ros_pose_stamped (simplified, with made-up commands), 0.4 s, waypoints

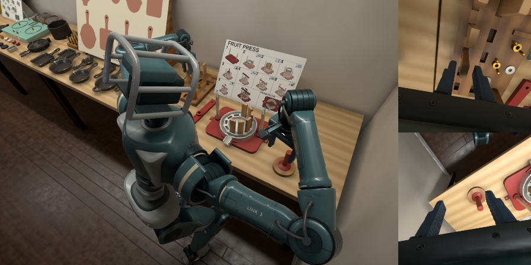R 288 -299 294, 1 1 -100, 0 100 1, 69. L 440 476 110, 0 1 -100, 32 -95 -1, 29. Base. Camera -122 -503 896, 33 55 -77, 80 -59 -8
right_pose: {position: {x: 0.2877, y: -0.2987, z: 0.2936}, orientation: {x: -0.002, y: 1.000, z: 0.005, w: 0.003}}
right_gripper: {position: 0.0686}
left_pose: {position: {x: 0.4402, y: 0.4763, z: 0.1100}, orientation: {x: -0.986, y: -0.165, z: 0.000, w: 0.006}}
left_gripper: {position: 0.0288}
base: {forward: 0.0000, left: 0.0000, turn_left: 0.000}

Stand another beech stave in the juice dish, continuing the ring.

right_pose: {position: {x: 0.2877, y: -0.2988, z: 0.2935}, orientation: {x: -0.002, y: 1.000, z: 0.005, w: 0.003}}
left_pose: {position: {x: 0.4397, y: 0.4757, z: 0.1022}, orientation: {x: -0.986, y: -0.169, z: 0.000, w: 0.005}}
left_gripper: {position: 0.0000}
base: {forward: -0.0001, left: -0.0001, turn_left: 0.000}
